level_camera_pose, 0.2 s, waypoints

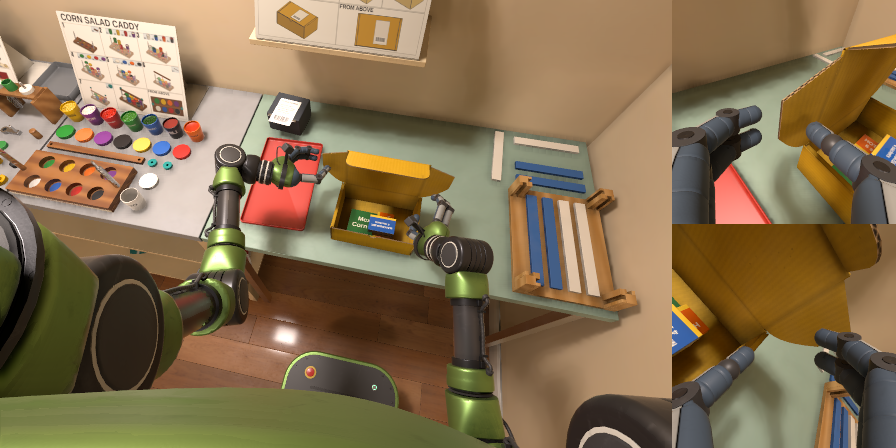R 232 724 416, 13 41 91, 59 -76 26, 54, tips 0 -36 145, 12 36 147, -12 35 147. L -45 715 563, 76 34 56, 59 0 -81, 40, tips 0 29 145, 12 -28 146, -12 -27 146. Base. Camera 891, 0 89 46, 100 0 0
R558681354513541591559424526054t500500500i500500500m500500500 L489679391576534556559500419040t500500500i500500500m500500500 B500500500

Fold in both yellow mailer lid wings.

R566681357499546589577444530049t500504500i500497500m500497500 Li500501500m500499500
